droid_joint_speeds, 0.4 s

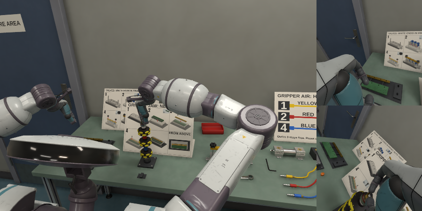R joints 150 37 -92 106 -92 68 -138, 733 8 262, 1 0 -100, 85 52 1, 3, tips 24 41 133, 27 74 136, 8 54 93. L joints 148 76 -85 123 73 -90 92, 671 373 279, 24 -27 -93, -75 -66 0, 15, tips 24 -33 133, 26 -83 136, 9 -54 93. Torso joints 298. Base. Camera -213 -333 798, 88 24 -41, 23 -97 -6

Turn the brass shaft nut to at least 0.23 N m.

[-0.06, -0.16, 0.11, 0.08, -0.45, 0.65, 1.17, 1.00, 0.002, 0.004, -0.005, 0.002, -0.005, -0.004, 0.000, 0.000, -0.004, -0.01, 0.01, 0.00, 0.00, 0.00, 0.01, 0.00, 0.87, 0.000, 0.000, 0.000, 0.000, 0.000, 0.000, 0.000, 0.000, 0.000, 0.003, 0.000, 0.000, 0.000]
